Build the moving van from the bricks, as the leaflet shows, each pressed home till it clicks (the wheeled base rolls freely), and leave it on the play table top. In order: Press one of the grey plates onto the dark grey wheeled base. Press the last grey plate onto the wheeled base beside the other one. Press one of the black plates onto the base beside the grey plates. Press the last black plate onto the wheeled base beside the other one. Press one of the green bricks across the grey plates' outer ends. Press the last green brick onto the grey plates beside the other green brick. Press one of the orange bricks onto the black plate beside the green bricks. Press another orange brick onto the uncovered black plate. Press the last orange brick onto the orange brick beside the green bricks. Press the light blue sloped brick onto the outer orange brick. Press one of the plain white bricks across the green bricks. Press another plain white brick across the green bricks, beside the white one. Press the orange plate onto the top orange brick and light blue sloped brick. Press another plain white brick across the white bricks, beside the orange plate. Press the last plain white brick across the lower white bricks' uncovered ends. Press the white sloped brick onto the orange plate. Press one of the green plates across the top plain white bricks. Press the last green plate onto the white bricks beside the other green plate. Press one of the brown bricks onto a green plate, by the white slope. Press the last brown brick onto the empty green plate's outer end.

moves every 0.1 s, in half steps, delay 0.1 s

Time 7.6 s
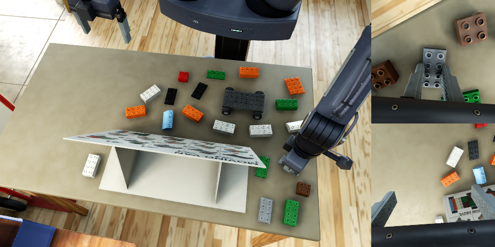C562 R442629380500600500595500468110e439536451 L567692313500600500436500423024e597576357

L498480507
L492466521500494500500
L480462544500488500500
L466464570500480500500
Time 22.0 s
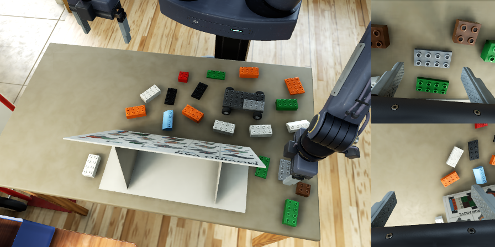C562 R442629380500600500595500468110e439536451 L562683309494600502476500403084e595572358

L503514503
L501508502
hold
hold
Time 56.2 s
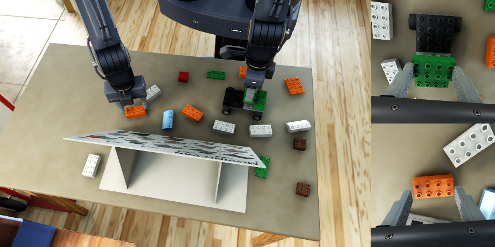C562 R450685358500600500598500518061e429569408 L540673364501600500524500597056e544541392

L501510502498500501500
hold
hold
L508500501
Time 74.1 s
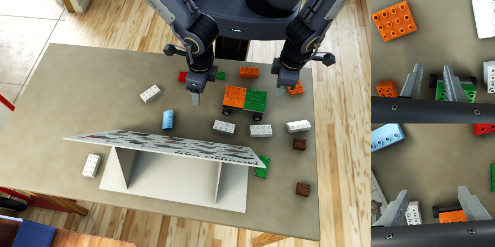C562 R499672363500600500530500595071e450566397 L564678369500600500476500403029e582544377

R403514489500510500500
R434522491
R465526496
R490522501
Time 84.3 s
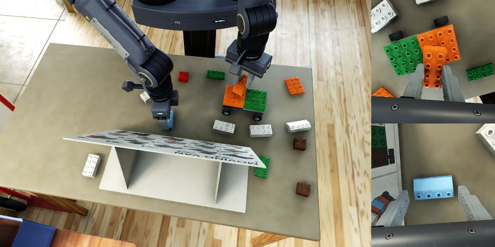C562 R476685350500600500501500600071e428573382 L534668368501600500415501552024e519545412

L498514491500460500500
L500520497500478500500
L500518500500492500500
hold
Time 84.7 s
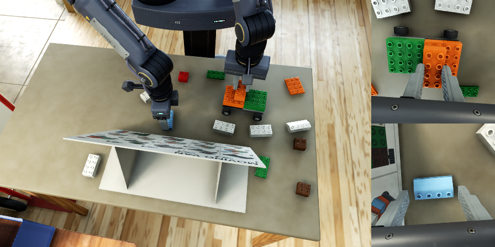C562 R476685350500600500501500600071e428573382 L533670365501600500403501523024e514550410

hold
hold
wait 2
L503498500
hold
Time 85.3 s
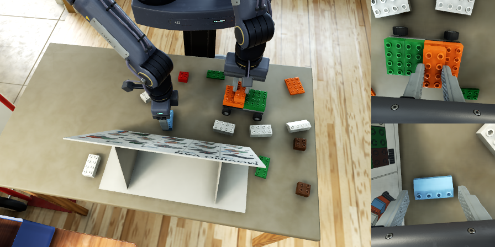C562 R476685350500600500501500600071e428573382 L533672365500600500403500522024e514551409

hold
hold
R501508502 L501504502
R501520502 L501510502
R501526502 L502510499
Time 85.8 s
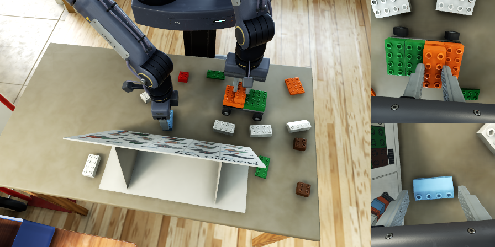C562 R476686350500600500501500600071e428573382 L533672365500600500403500522024e514551409

R501524502 L500506497
R501520502 L500508500
R501516502 L501512502
L501518502
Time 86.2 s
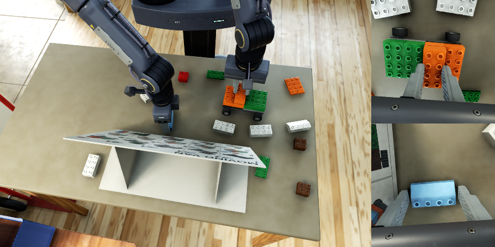C562 R476691350500600500501500600071e429577380 L534673365500600500403500522024e514552407

L501520502
L500510503
L500496503
L500494503
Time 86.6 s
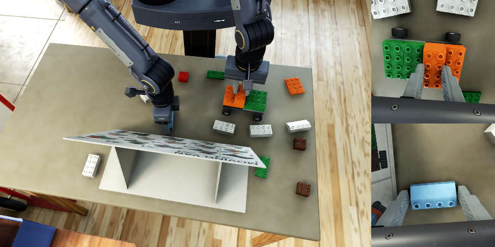C562 R476692350500600500501500600071e429578379 L534674365500600500403500522024e514552407

hold
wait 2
R501500502500500500480 L501498502500500500510
L501498502500500500505
hold
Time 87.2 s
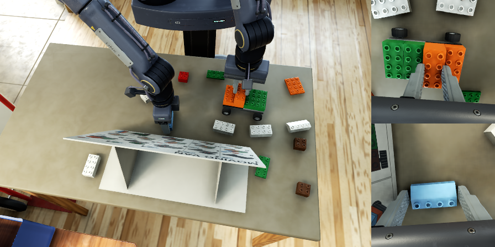C562 R476692350500600500501500600071e429577380 L533674365500600500403500522024e514552407

hold
hold
hold
R500498503 L501498502
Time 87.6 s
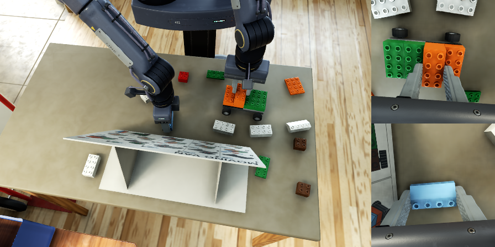C562 R476692350500600500501500600062e429578379 L534673365500600500403500522029e514552408

R500494503 L503488500498504501500
R501488502 L503478497498510501500
R505480503e495494504 L506476492500526500500
R510474505498502501500e498490504 L509480486500544500500
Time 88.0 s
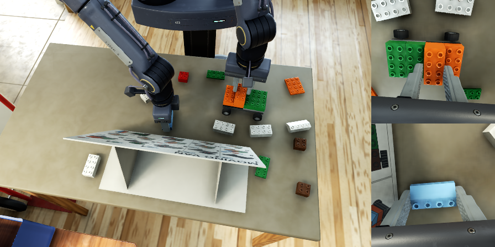C562 R476690350500600500501500600062e429577380 L534671364500600500404500527029e515550408

R519472507 L515488481500560500500
R529474509500504500500 L520494477500570500500
R535478512 L520498477500572500500
R536480514500504500500 L517498477500574500500
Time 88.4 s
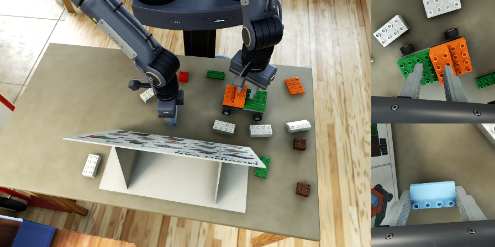C562 R480685351500600500504500600062e430574381 L537669360500600500424500565029e522548406

R537480515500504500500 L517500477500574500500
R537482515500506500500 L517500480500574500500
R537484515 L517500480500574500500
R539484514500504500500 L515500481500576500500
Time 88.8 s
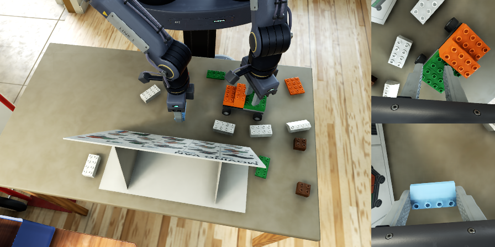C562 R488682354500600500507500600062e435571381 L540669355500600500467500594029e530548402

R539484514500504500500 L514502480500576500500
R537486512500506500500 L514502480500574500500
R539486514500506500500 L514502480500576500500
R537486515500506500500 L515502481500574500500
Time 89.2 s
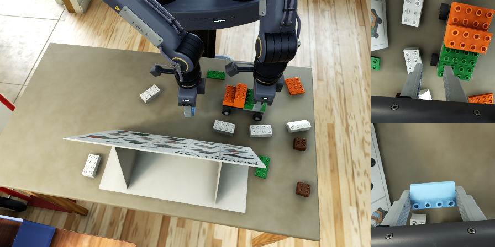C562 R496679357500600500510500599062e440570380 L543670350500600500520500598029e538548399

R537484515500504500500 L515502481498574501500
R537484515500504500500 L514502483498574501500
R539486514500506500500 L514500483500574500500
R540488515500506500500 L514502483500576500500
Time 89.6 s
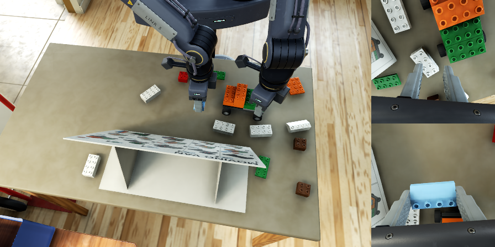C562 R503676359500600500514500599062e446568380 L546670346500600500567500574029e547550396

R537488515500504500500 L514502480500574500500
R537486515500504500500e523502499 L514504480500576500500
R537486515500504500500e523504499 L514504480499574498500
R537488515500504500500 L515504481499574498500
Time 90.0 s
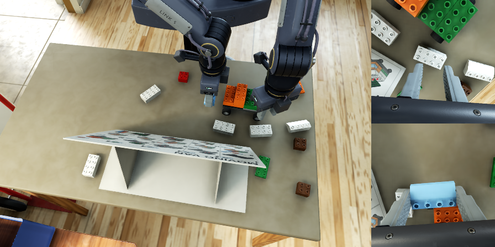C562 R511674362499600500517500598062e451567381 L549671342500600500596500530029e555552393

R537490515499504498500 L517504480500574500500
R539490514499506498500 L517506477500576500500
R539494514 L517508477500576500500
R536498514500504500500 L516510478500572500500
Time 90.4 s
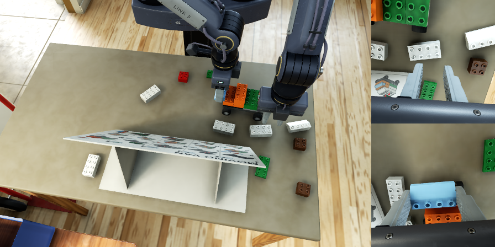C562 R519672365500600500521500598062e457567381 L553672337500600500597500477029e562556391

R526508512 L513512481500562500500
R515514508 L508516488500550500500
R505516503 L503520495500532500500
R501510502 L503520497
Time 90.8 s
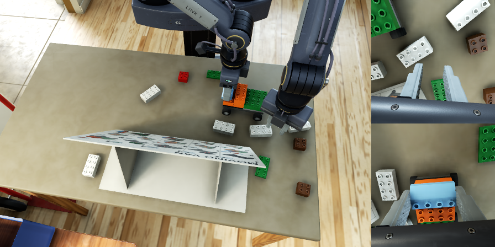C562 R524674367500600500522500598062e462568381 L556676334500600500580500440029e568561388

R498506501 L500514500
L498504501499500498500
hold
hold
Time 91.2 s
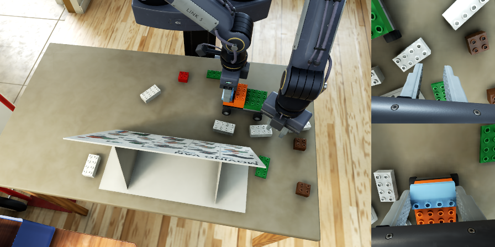C562 R524675367500600500522500598062e463569380 L556678333500600500578500438029e568563387

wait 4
L497498503
hold
L498498501
hold
R504498502
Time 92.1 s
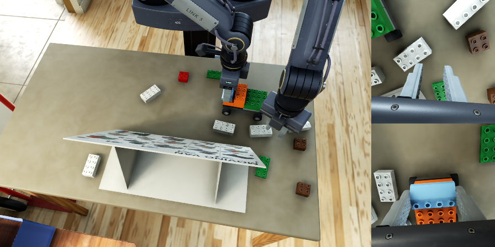C562 R524675367500600500522500598062e463569380 L556678333501600500578499438029e568563387

R508500501500502500500
R510502499
R504506499
R501506502
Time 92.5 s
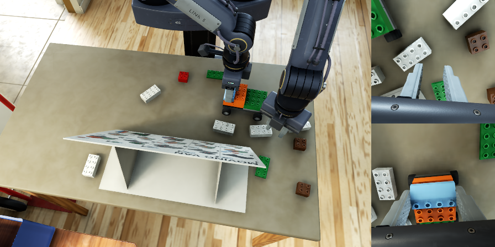C562 R526675366500600500523500597062e464570380 L556678333501600500578500438029e568563387

R500506506
R500506506
R498508504
R498512501
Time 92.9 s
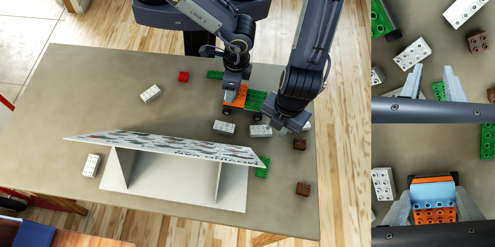C562 R526677367500600500523500597062e465570380 L556678333501600500578499438029e568563387

R497516503
R496520501
R494524502
R496518501
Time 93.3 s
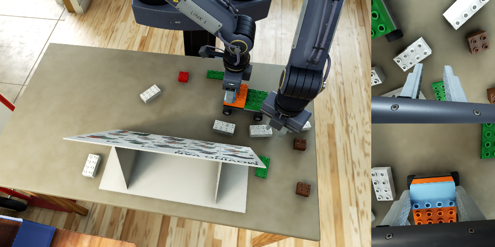C562 R526677367500600500523500597062e465571380 L556678333501600500578499438029e568563387

R494504502
R494498502
hold
hold
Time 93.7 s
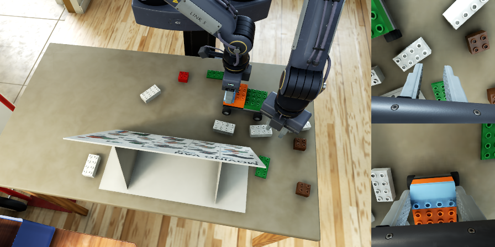C562 R526677367500600500522500597062e465571380 L556678333501600500578500438029e568563387

hold
hold
R498498501500500500510
hold
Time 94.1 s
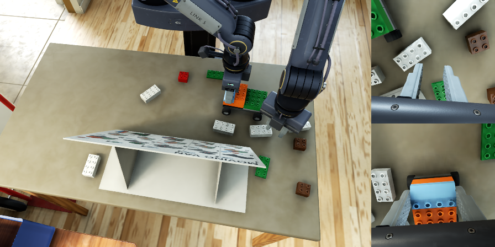C562 R526677367500600500523500597062e465571380 L556678333501600500578499438029e568563387

hold
hold
hold
R500488503 L497490503500502500500
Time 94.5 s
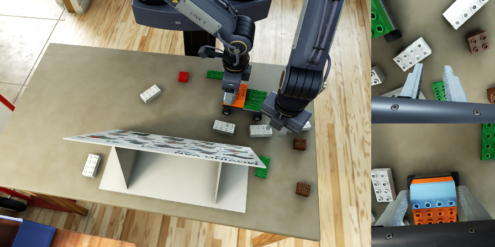C562 R526677367500600500523500597072e465571380 L556678333501600500578499438029e568563387

R498472501 L494478502500504500500
R494448500500504500500e481478509 L481474506500514500500
R487426498500512500500e471466515 L465480512500530500500
R461422486500524500500 L448490516500544500500
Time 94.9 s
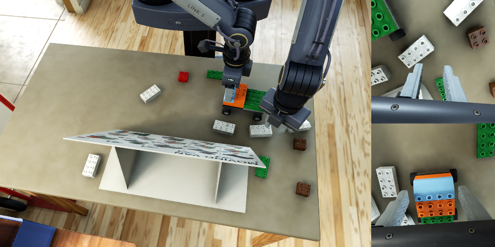C562 R525670366500600500524500597072e463568381 L553675334500600500574500433029e568561388

R423432469500536500500 L439500519500554500500
R388458457500546500500 L436506518500560500500
R374480450500552500500 L438508520500562500500
R373500452500554500500 L441510520500560500500
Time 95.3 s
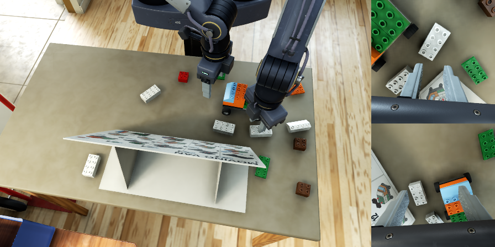C562 R509658359500600500549500587072e450559386 L541675337500600500543500410029e565560388

R373508452500556500500e428498515 L442510519500560500500
R373514452500554500500 L441512517500560500500
R373516449500552500500 L439516519500560500500
R388520457501542502500 L444522517500554500500
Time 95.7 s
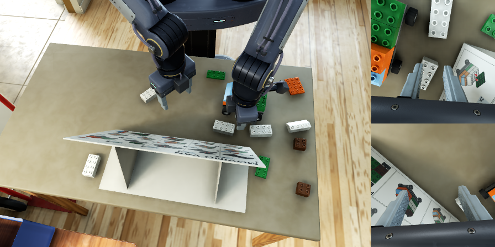C562 R483660349500600500579500562072e435557390 L529677340500600500501500400029e561562386

R409524465498534501500 L452524515500546500500
R441528478498520501500 L470528511500532500500
R471530488498510501500 L487526506
R492522497 L497520503498504501500
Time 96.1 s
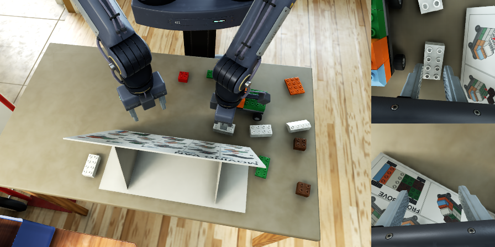C562 R466666342500600500590500544072e427559391 L520683343501600500472500404029e557567383

R498510501
R501500502500500500500
hold
hold
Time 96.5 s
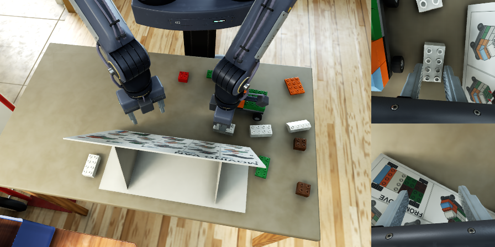C562 R465668341500600500590500543072e427560390 L520685343500600500472500404029e556568382

hold
L501498502
R503498503 L503498500
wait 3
L501508502
L501516502
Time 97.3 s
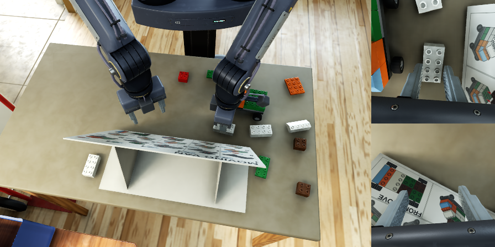C562 R466668342500600500590500543072e427560390 L521685343500600500472500404029e557568382

L501520502
L500516503
L501510504
hold
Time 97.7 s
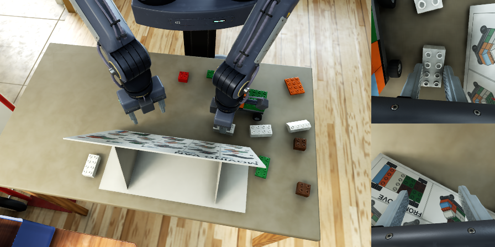C562 R466668342500600500590500543072e427560390 L521688343500600500472500404029e556570381

hold
L501500502500500500484
hold
hold
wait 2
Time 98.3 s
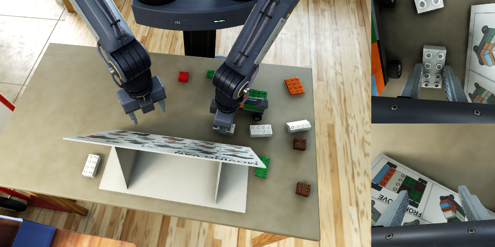C562 R466668342500600500590500543072e427560390 L521688343500600500472500404026e556571381

hold
L501494502
L501480502
L501458502
L503434503
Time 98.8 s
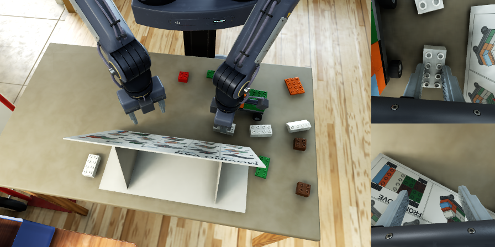C562 R466668342500600500590500543072e427560390 L521687343500600500472500404024e556570381

L511418509501498502500
L528404520501496502500
L552412532500496500500
L572428543500496500500
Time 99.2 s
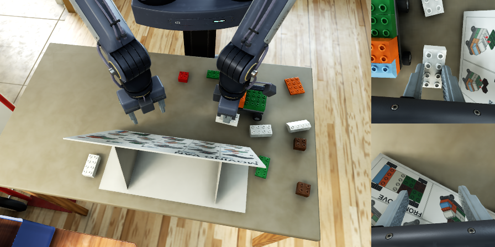C562 R466668342500600500590500543072e427560390 L523672344500600500473500404024e561559388

L586456553502496499500
L594480556502496499500
L580510549502496499500
L548542530
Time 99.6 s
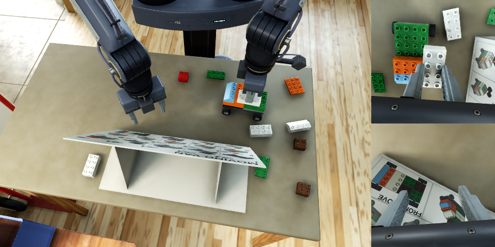C562 R466668342500600500590500543072e427560390 L539661354500600500476500403024e573548400

L517556514
L504546505
L501526502
hold
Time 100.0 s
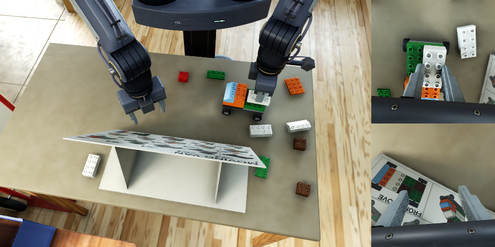C562 R466668341500600500590500543072e427561390 L546670358500600501477501403024e575551398

hold
L498498501
hold
hold
L494500502
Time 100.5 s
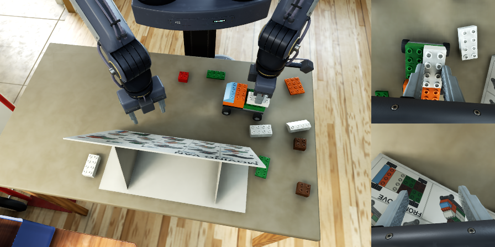C562 R466668342500600500590500543072e427560390 L546672358500600500477500403024e575552397

L488502505
L491504505
L497506503
L499506498
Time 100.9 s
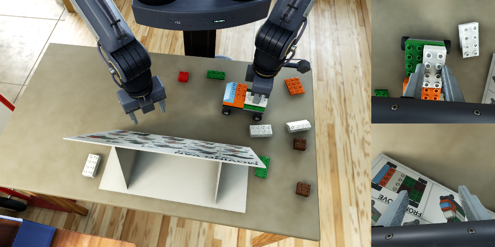C562 R466668342500600500590500543072e427560390 L544672358500600500477500403024e574552397

L497506497
L499508498
L500512500
L501518502
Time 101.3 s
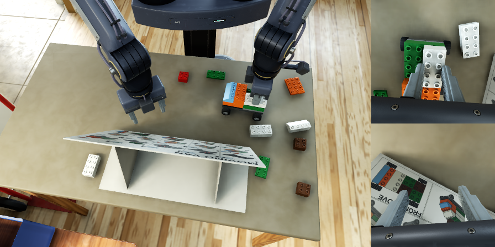C562 R466668342500600500590500543072e427560390 L544673358500600501477501403024e573553396

R500500500 L501520502
L501510502
L500496503
L500494503
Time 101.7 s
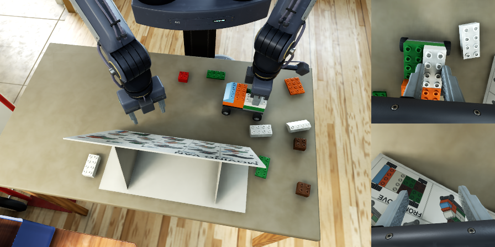C562 R466668342500600500590500543072e427561389 L544674358500600500477500403024e573553396

hold
hold
hold
R500498503500500500512 L500498500500500500510
L500498500500500500505
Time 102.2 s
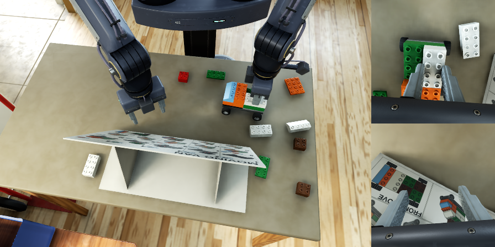C562 R466668342500600500590500543072e427561390 L544674358500600500477500403024e573553396

hold
L500498503
hold
hold
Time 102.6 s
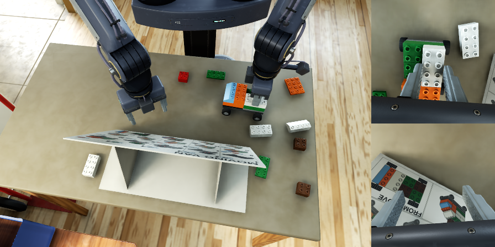C562 R466668342500600500590500543084e427560390 L544674358500600500477500403029e573553396

R500498500 L500496503
R498486501 L500484503
R490472504499496498500 L501470510
R463466506496488498500 L504458531
